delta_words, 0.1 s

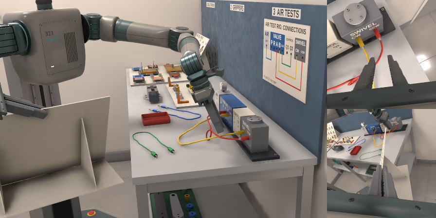R -349 287 915, 61 49 62, 39 50 -77, 3. L 180 487 1236, 37 93 -9, -22 -1 -98, 34. Base. Camera 1450, -2 31 95, 100 6 0

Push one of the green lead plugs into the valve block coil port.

R right 0 tipaway 0 close 3 L left 63 down 6 away 17 tipnear 1 cw 17 tipright 2 B500500500
